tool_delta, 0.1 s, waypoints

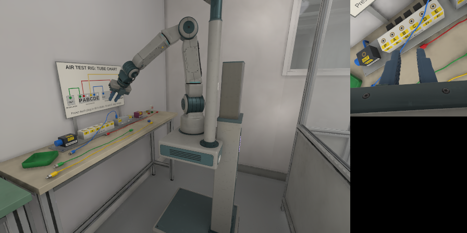R -367 134 929, -61 74 30, 69 31 65, 23. Base. Camera 376, 0 25 97, 100 1 0

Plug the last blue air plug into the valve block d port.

R486480502494492510500 B500500500
